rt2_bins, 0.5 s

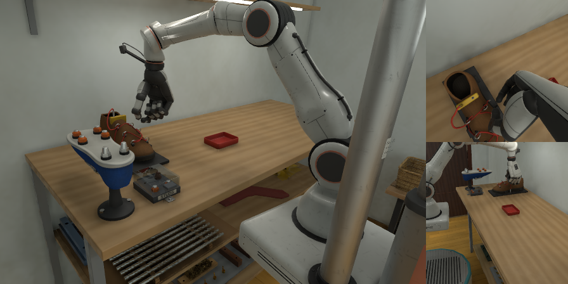R 694 226 113, -23 52 -82, 49 -67 -56, 6, tips 24 47 155, 25 87 157, 9 62 105, -14 57 94, -30 56 85. Base. Camera -253 597 445, 75 -55 -37, -58 -82 4

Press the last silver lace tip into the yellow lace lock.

0 132 116 118 186 111 179 244 128 128 128 128 128 128 128 128 128 128 128 128 128 128 128 128 128 128
